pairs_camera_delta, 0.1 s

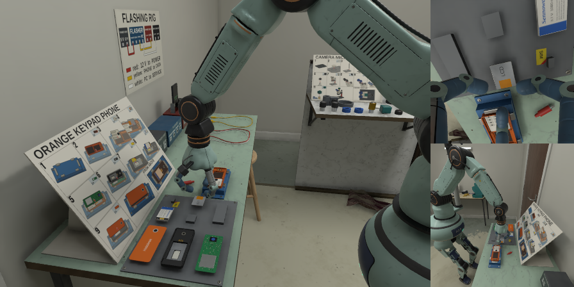R -41 137 813, 2 91 41, -58 -32 74, 42, tips 0 -29 133, 25 14 132, -25 14 132. Base. Camera 496, -1 -91 -41

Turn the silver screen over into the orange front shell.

position x=-5 y=+5 z=-6 rotation rx=+0.2 ry=+17.1 rz=+8.3 grip=+1 thumb thumb_x=+0 thumb_y=+0 thumb_z=+0 index index_x=+0 index_y=+0 index_z=+0 middle middle_x=-1 middle_y=+1 middle_z=+0 | base forward=+0 left=+0 turn_left=+0.0
